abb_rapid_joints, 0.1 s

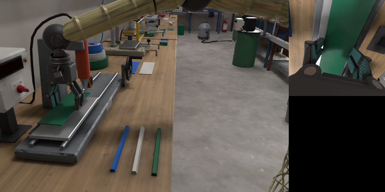R joints 104 30 10 33 -17 -71 -66, 948 -652 955, 0 1 -100, 70 -71 -1, 80. Torso joints 695. Camera 1197 120 1327, -56 -72 -41, -79 61 1
MoveAbsJ [103.7,29.9,9.8,32.9,-17.1,-70.6,-65.8], vmax, fine, tool0;
g_MoveTo 79.6;
Set_torso [695.2];

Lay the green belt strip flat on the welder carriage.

MoveAbsJ [103.7,29.9,9.8,33.1,-17.1,-70.3,-65.7], vmax, fine, tool0;
g_MoveTo 67.6;
